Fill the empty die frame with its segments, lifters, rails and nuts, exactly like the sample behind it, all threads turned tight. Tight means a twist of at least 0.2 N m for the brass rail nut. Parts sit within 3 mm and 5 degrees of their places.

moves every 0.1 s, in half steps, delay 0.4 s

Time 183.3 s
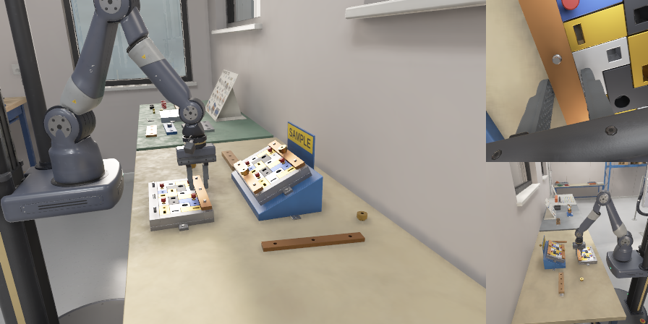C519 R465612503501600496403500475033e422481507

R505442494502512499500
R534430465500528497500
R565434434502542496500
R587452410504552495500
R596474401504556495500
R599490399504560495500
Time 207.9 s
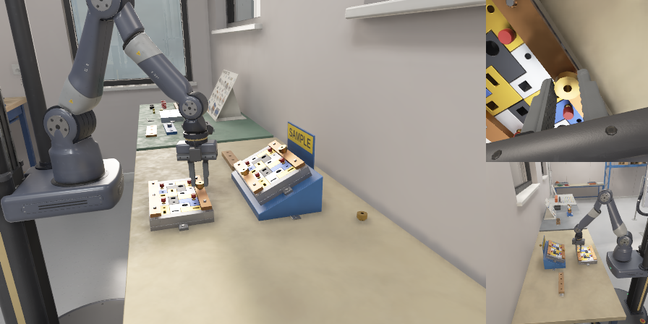C519 R467607496500600500599500487026e418480503

R494500499501618502500
R493500500501616502500
R493500500501620502500
R493500500503618500500
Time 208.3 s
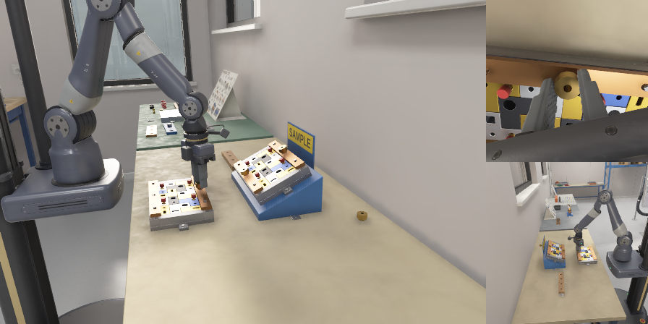C519 R468607496501600500552500415026e418480503

R492500503503618500500
R492500503503616500500
R494500505503620500500
R494500505503620500500
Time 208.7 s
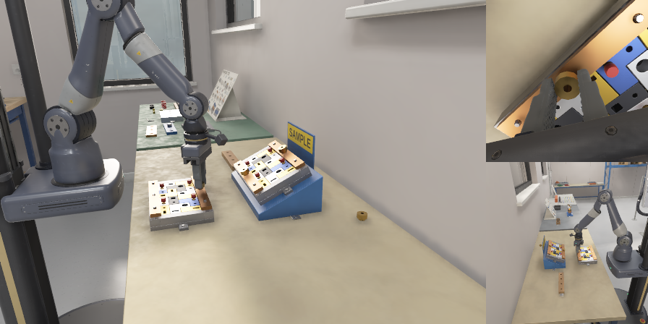C519 R468607495500600499466499406026e419480503

R494500505503616500500
R496500505504618499500
R496500505503618498500
R496500505502620499500
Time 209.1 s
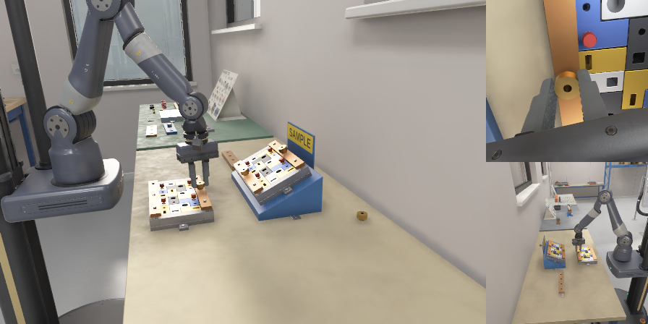C519 R468607495500600499406500466026e419480503

R498500504502618499500
R498500504502616499500
R498500504502616499500
R500500503502590499500
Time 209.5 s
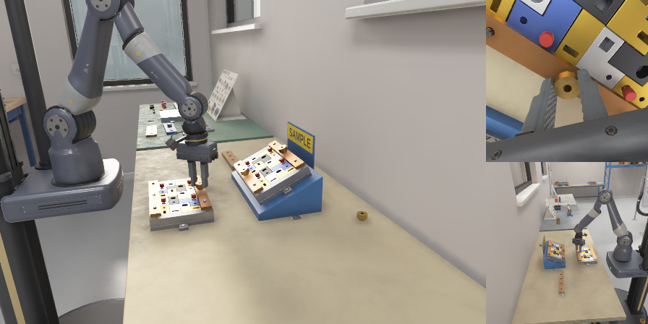C519 R467607495500600499415500552026e419480503

R500500503502544499500
hold
hold
R500500503502500499510
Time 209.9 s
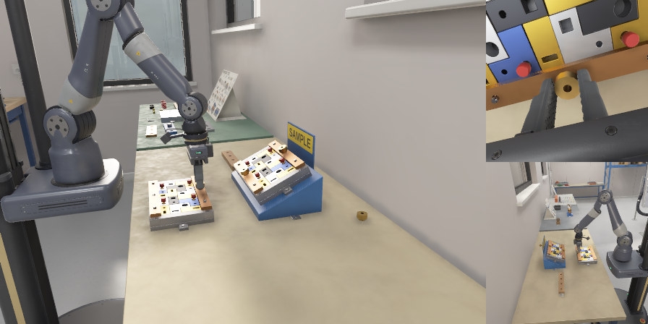C519 R467607495500600499483501599026e419480503

R500500503502500499508
hold
hold
R499500498500492500500
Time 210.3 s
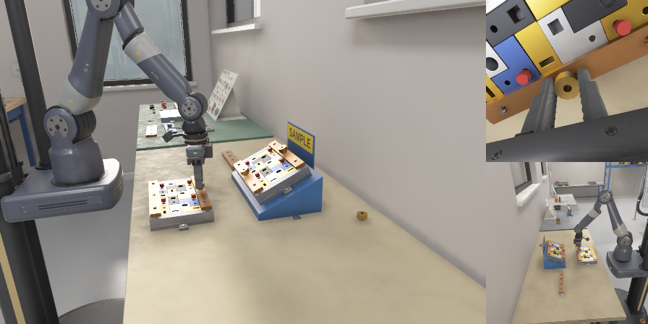C519 R467607496500600499495501600026e419480503

R499500498500450500500
R500498500500406500500
R500498500500386500500
R500500500500384500500
R499500498500384500500
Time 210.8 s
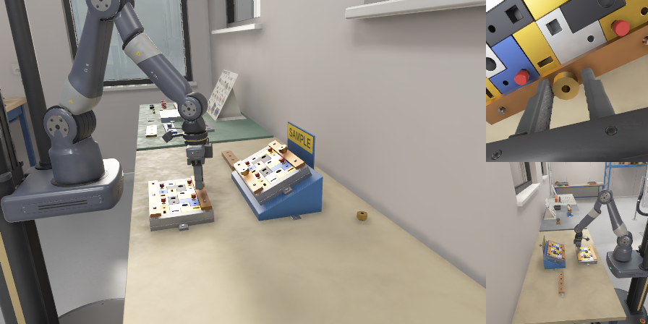C519 R467607496500600500493500600034e419480503

R499500498499382498500
R498498501499382498500
R498498501500382500500
R500500500498382501500
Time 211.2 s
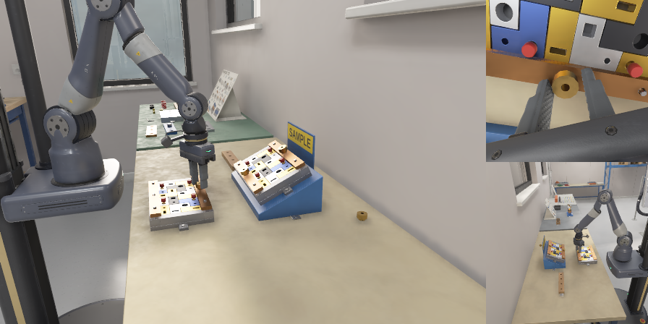C519 R467607496500600500425500566034e419480503

R499500498498382501500
R499500498500384500500
R499498498500384500500
R498500501500382500500
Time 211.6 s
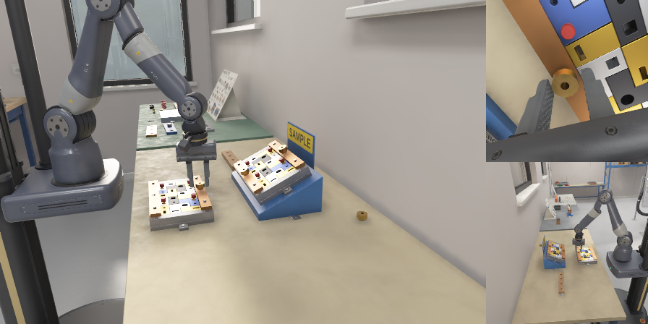C519 R467607496500600500401500483034e418480503

R498500501500380500500
R499500498500382500500
R499498498499382498500
R500498500499382498500
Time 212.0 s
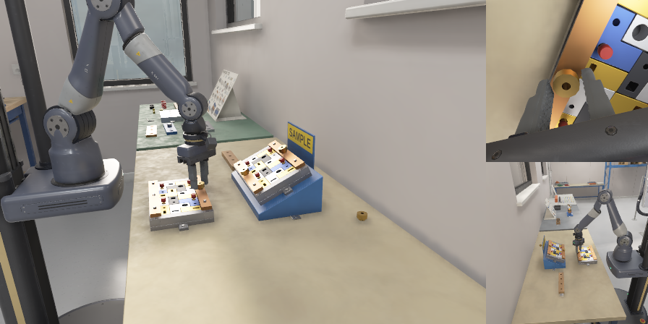C519 R467607496500600500450500413034e419480503

R500498500500382500500
R500500500498382501500
R499500498497382500500
R498500501500380500500
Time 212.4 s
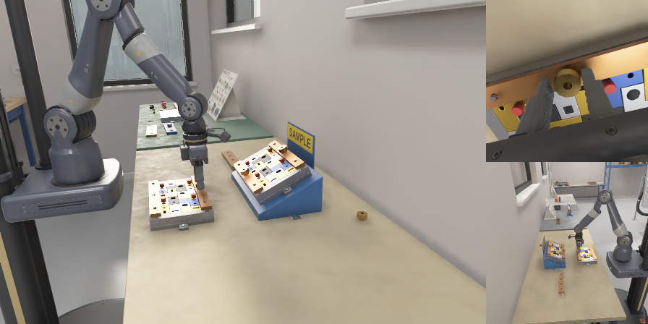C519 R467607496500600500536500407034e419480503

R500498500500382500500
R499500498500384500500
R497500500499382498500
R497500500499382498500
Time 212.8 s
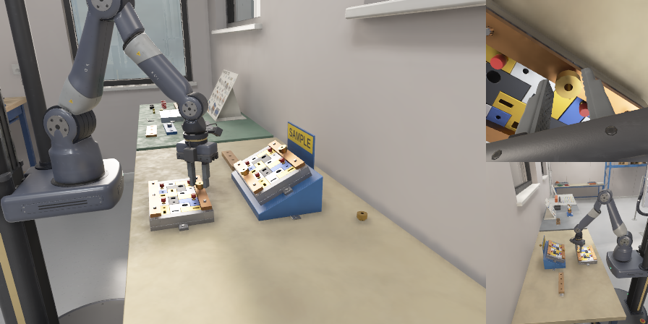C519 R467607496500600500595500469034e419480503

R500498500500392500467
R500498500500432500500
hold
R500500500500496500500
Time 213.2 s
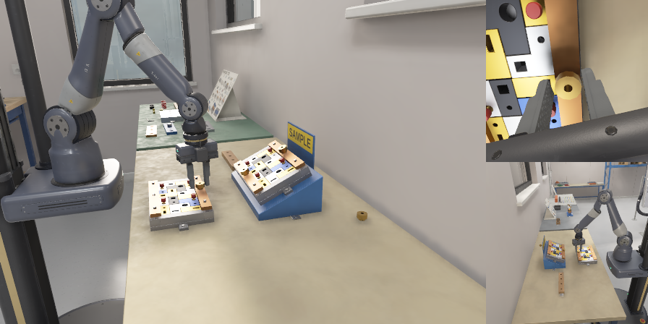C519 R467607496500600500584500555034e419480503

R500500500500508500500
R500500500500550500500
R500500500500594500500
R500500500500614500500
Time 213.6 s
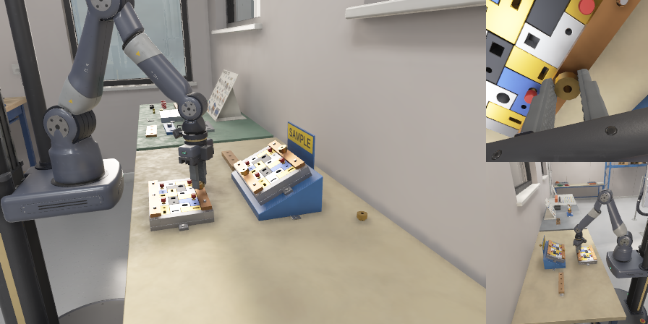C519 R467607496500600500545500589026e419480503

R499500498500616500500
R499500498500616500500
R498500497500616500500
R496500498502618499500
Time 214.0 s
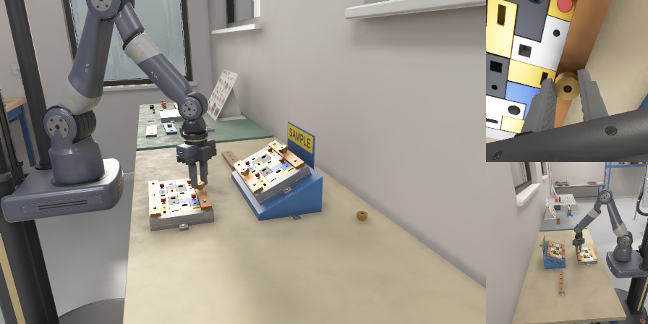C519 R467607496500600500574500567026e419480503

R496500498502618499500
R496500498501618502500
R494500499501616502500
R494500499501616502500
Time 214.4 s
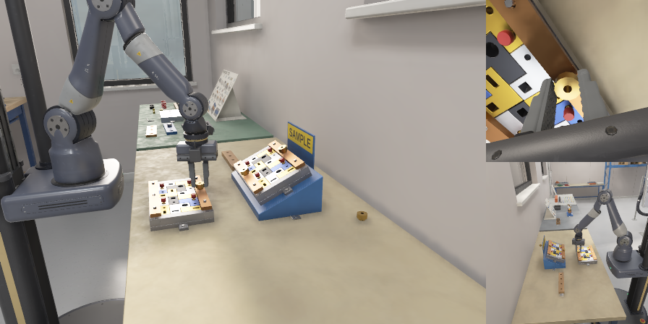C519 R468607496500600500599500486026e419480503

R493500500501618502500
R493500500501618502500
R493500500503618500500
R491500502503616500500
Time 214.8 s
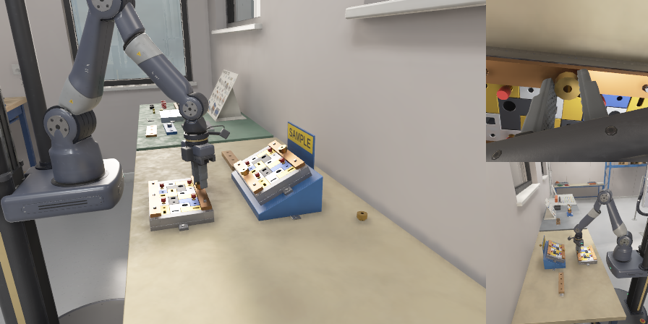C519 R468607496501600500552500415026e419480503

R492500503503618500500
R492500503503618500500
R494500505503616500500
R494500505503616500500
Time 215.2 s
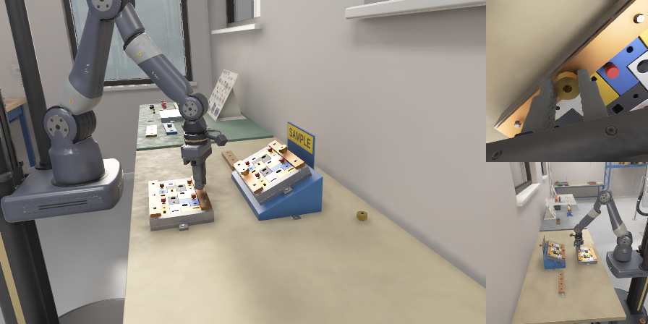C519 R468607495501600499467500406026e419480503

R495500504503618500500
R496500505503616500500
R496500505503618500500
R496500505503618500500
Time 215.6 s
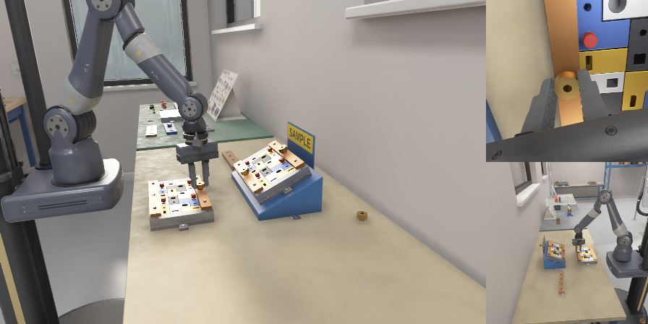C519 R468607495500600499406500465026e419480503

R498500504502618499500
R498500504502616499500
R500500503502608499500
R500500503502568499500
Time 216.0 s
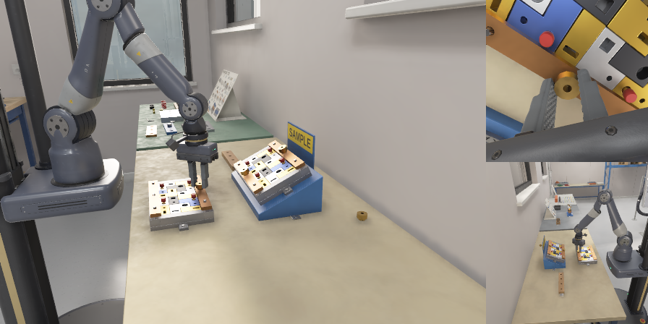C519 R467607495500600499414500551026e419480503

R500500503502526499500
hold
hold
R500500503502498499510
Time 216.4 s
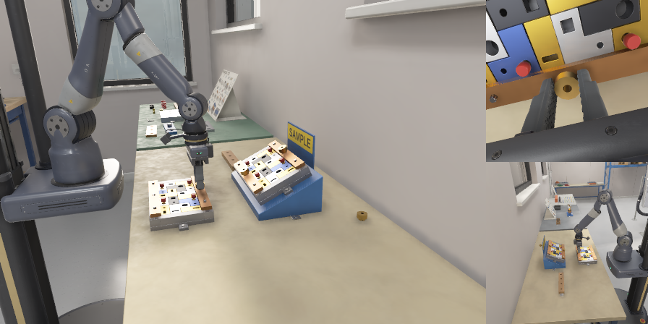C519 R467607495499600499482501598026e419480503

R500500503502498499508
hold
hold
R499500498500492500500
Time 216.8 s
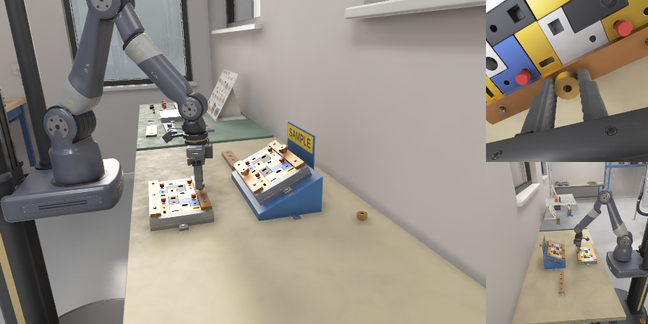C519 R467607496500600499494501600026e419480503

R499498498500452500500
R500498500500406500500
R500500500500386500500
R500500500500382500500
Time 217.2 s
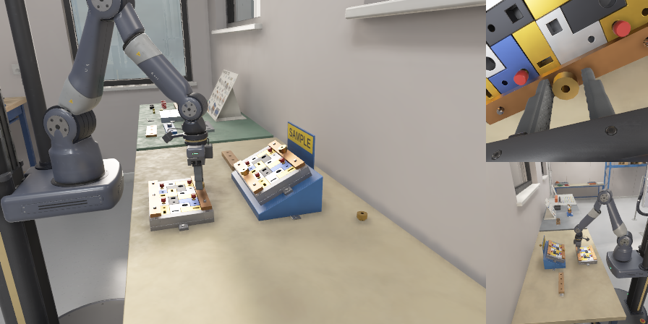C519 R467608496500600500493500600034e419480503

R499500498500382500500
R497498500500382500500
R497498500499384498500
R500500500499382498500
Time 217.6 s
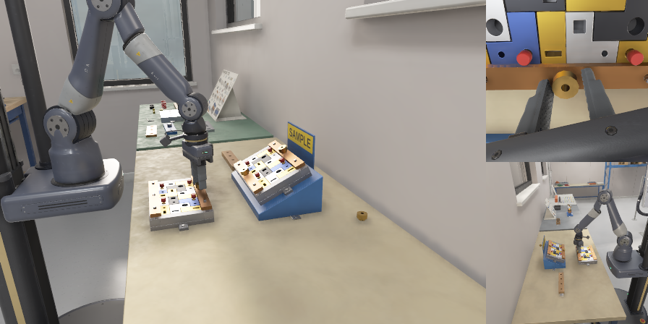C519 R467608496500600500440500580034e419480503

R500500500500382500500
R500500500498380501500
R499498498498384501500
R500498500500384500500
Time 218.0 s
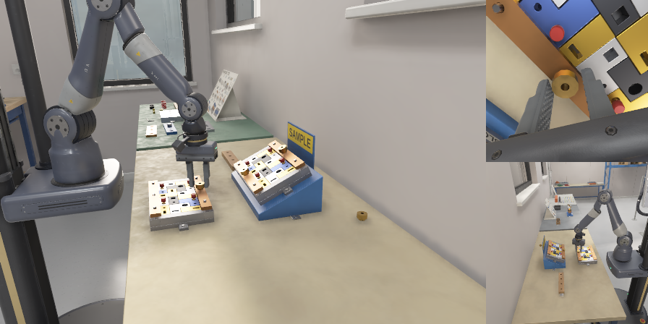C519 R467607496500600500400500504034e419480503

R500500500500384500500
R497500500500382500500
R497500500500382500500
R499498498499384498500
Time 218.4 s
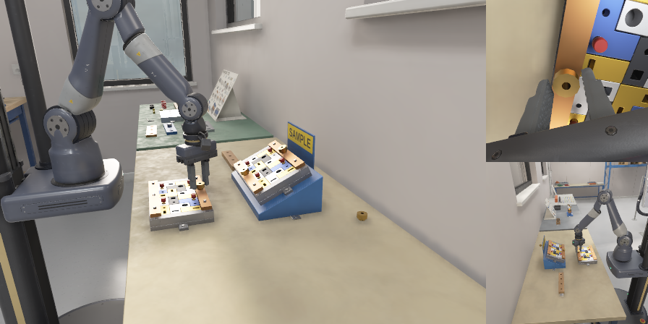C519 R467608496500600500434499425034e419480503

R500500500499382498500
R500500500500382500500
R500500500498382501500
R499498498497382500500
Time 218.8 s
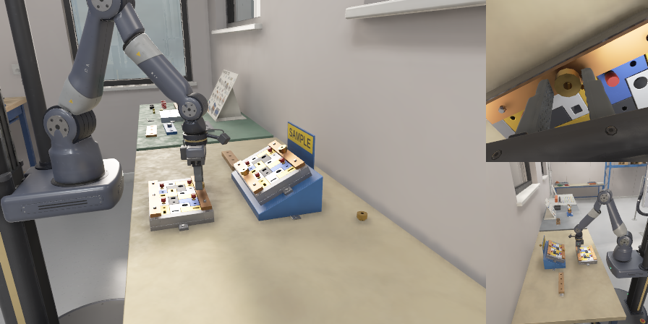C519 R467608496500600500516500401034e419480503

R497498500500382500500
R498498501500382500500
R500500500500382500500
R500500500500382500500
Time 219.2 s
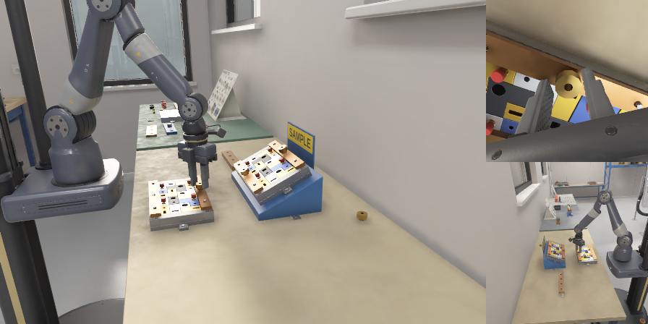C519 R467608496500600500587500450034e419480503

R499500498499382498500
R499500498499392498467
R499498498500432500500
R500498500
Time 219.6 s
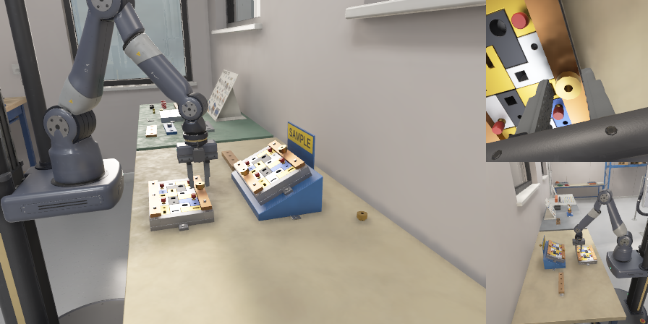C519 R467608496500600500593500536034e419480503

hold
R500498500500508500500
R500498500500548500500
R500498500500594500500
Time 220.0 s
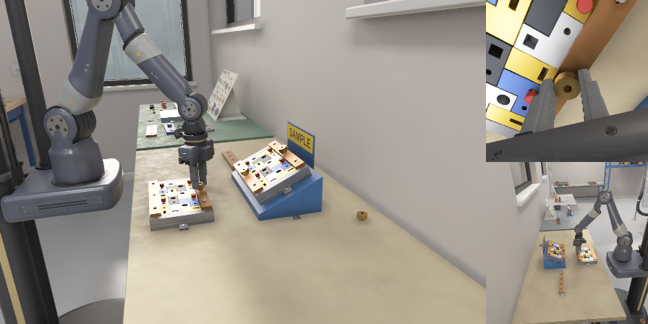C519 R467608496500600500545500589026e419480503

R500498500500614500500
R499498498500616500500
R499498498500618500500
R497498500500618500500
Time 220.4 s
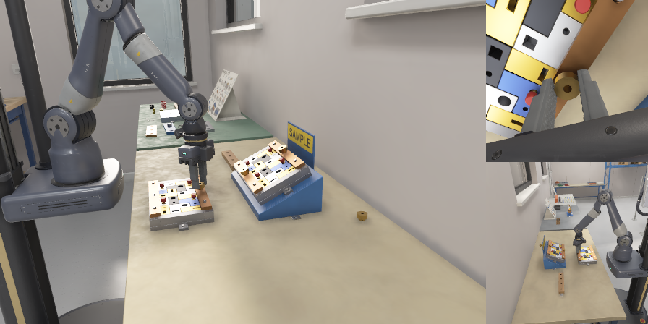C519 R467608496500600500557500582026e419480503

R496498498502616499500
R496498498502618499500
R496498498500616500500
R494498499501618502500
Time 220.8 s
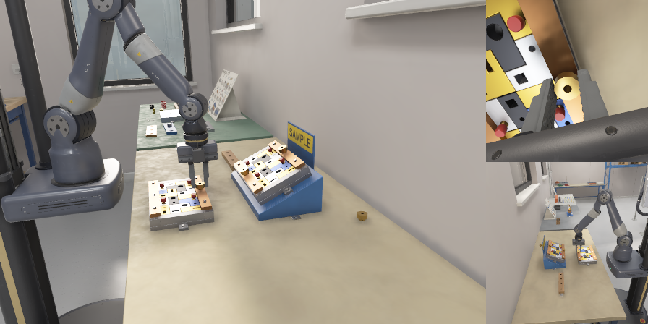C519 R467608496500600500600500509026e419480503

R494500499501618502500
R493500500501618502500
R493500500501618502500
R493500500503620500500
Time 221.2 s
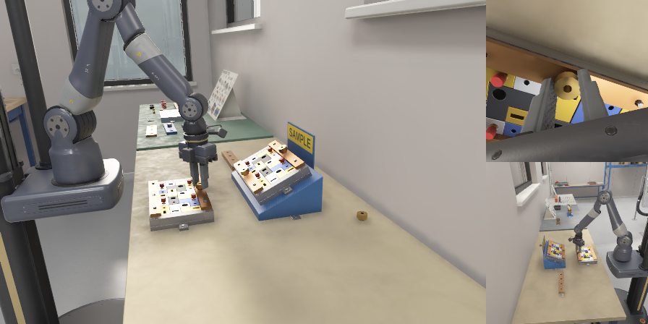C519 R468608496500600500571500429026e419480503

R494500502503618500500
R494500502503616500500
R492500503503618500500
R494500505503618500500
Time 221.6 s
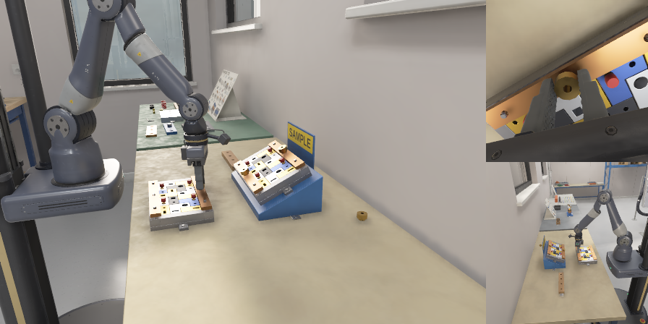C519 R468608496500600499490499401026e419480503

R495500504503618500500
R495500504503618500500
R496500505503616500500
R496500505503616500500
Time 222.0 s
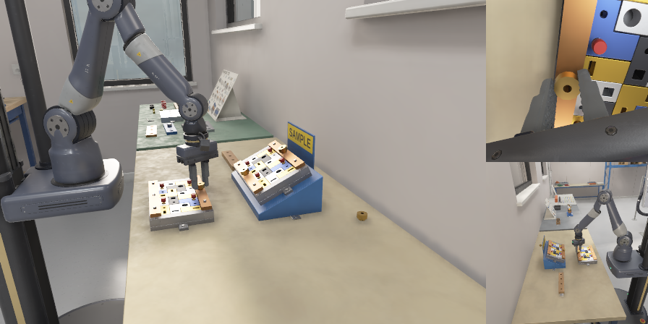C519 R468608495500600499416500445026e419480503

R498500504502616499500
R498500504502616499500
R498500504502620499500
R498500504502610499500
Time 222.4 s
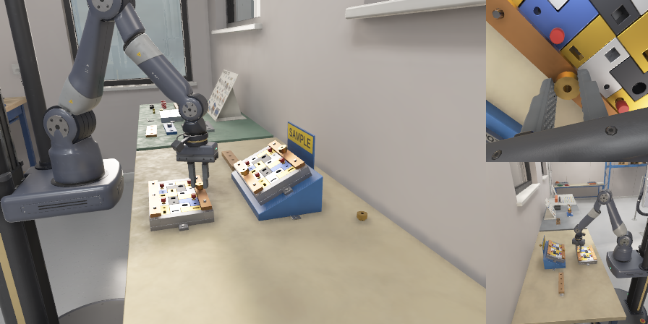C519 R467608495500600499405500530026e419480503

R500500503502568499500
R500500503502524499500
hold
hold
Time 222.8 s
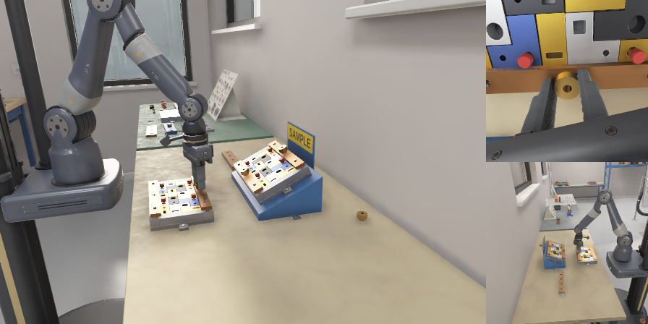C519 R467608495500600499463501593026e419480503

R500500503503498500510
R500500503503498500507
R498500501500500500500
hold
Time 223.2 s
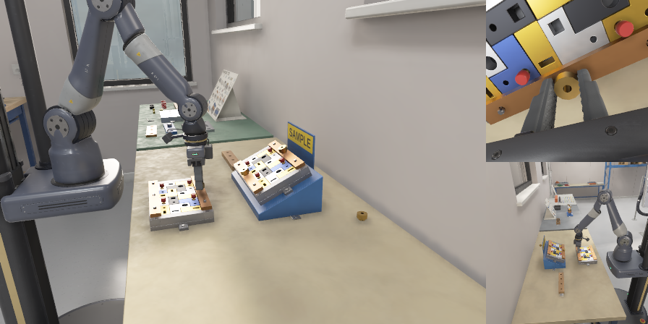C519 R467608496500600499493501600026e419480503

R499498498500492500500
R499498498500450500500
R500498500500406500500
R500500500500386500500
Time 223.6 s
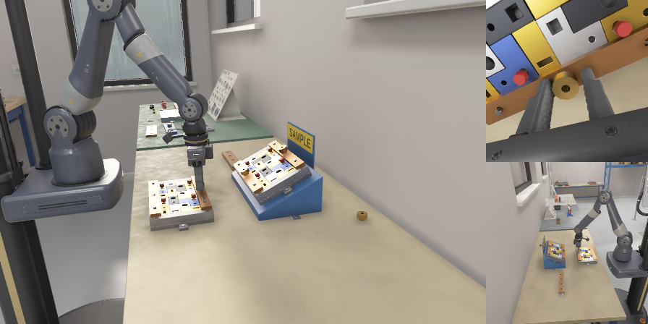C519 R467608496500600500492500600033e419480503

R500500500500380500500
R497500500500382500500
R497498500500380500500
R499498498500380500500
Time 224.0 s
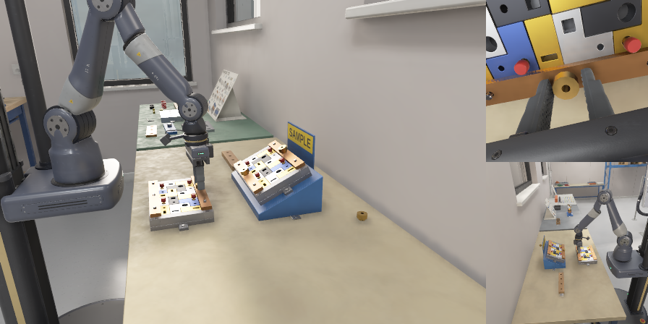C519 R467608496500600500458500591033e419480503

R500500500500380500500
R500500500500382500500
R500500500499380498500
R499500498499382498500
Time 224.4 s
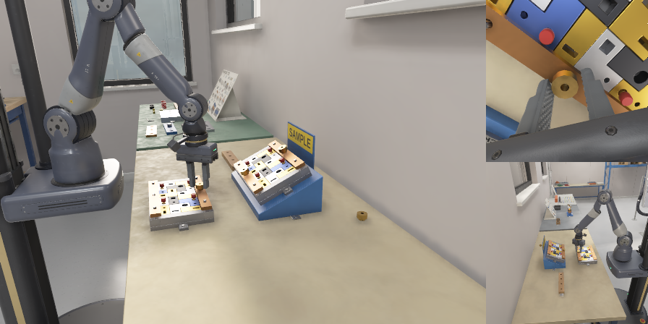C519 R467608496500600500403500523033e419480503

R497498500500382500500
R500498500498382501500
R500500500500390500467
R500500500500428500500
